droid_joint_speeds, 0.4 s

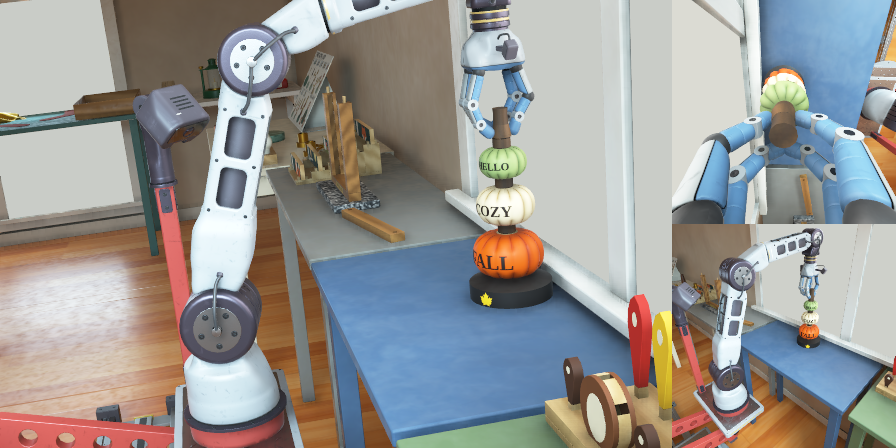R joints 9 9 70 0 101 168, 765 -76 274, 0 0 -100, -100 -5 0, 21, tips 19 -19 147, 18 18 147, -18 6 142, -18 -6 142. Torso joints 76. Camera 315 -1431 512, 13 96 -25, 98 -16 -11

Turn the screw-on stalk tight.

[0.02, -0.04, 0.06, 0.00, -0.01, -1.16, 0.80, 0.000, -0.016, 0.003, 0.000, 0.019, 0.002, 0.000, 0.013, 0.004, 0.000, -0.012, 0.003, 0.000]
